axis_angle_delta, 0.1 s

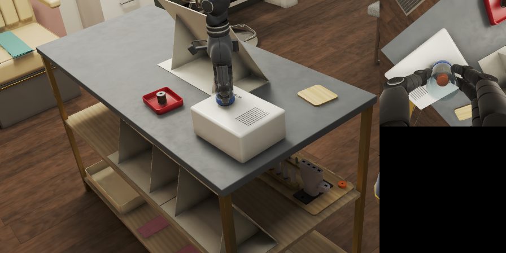R 639 136 138, 0 1 -100, 70 -71 0, 41, tips 0 -35 176, 15 30 177, -15 29 178. Base. Camera -237 979 844, 65 -52 -55, -69 -72 -14

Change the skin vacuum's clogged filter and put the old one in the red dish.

position: 0.2 0.2 -0.1; rotation: 0.00 0.00 -1.00 24.1; gripper: 2.7; thumb: 0.0 2.4 -0.8; index: 0.0 -1.8 -0.6; middle: 0.0 -1.8 -0.6
base: 0.0 0.0 0.0
